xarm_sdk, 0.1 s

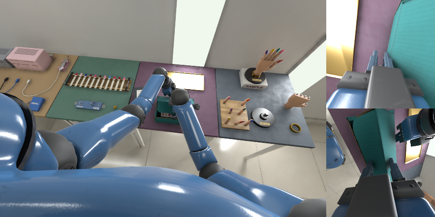R 513 32 169, 37 3 -93, 92 10 37, 49. L 646 80 68, 12 -34 -93, -99 -13 -8, 19. Base. Camera 94 15 883, 47 11 -88, 23 -97 0
right.set_servo_cartesian([513.5, 32.0, 168.8, 158.5, 0.4, 96.3])
right.set_gripper_position(440)
left.set_servo_cartesian([646.4, 80.1, 67.7, -175.0, -20.3, -84.4])
left.set_gripper_position(174)
base.move(0.0, 0.0, 0.0)

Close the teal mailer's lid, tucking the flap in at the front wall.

right.set_servo_cartesian([515.4, 32.4, 159.3, 157.0, 0.2, 95.8])
right.set_gripper_position(437)
left.set_servo_cartesian([643.9, 79.6, 65.2, -175.3, -20.3, -84.0])
left.set_gripper_position(182)
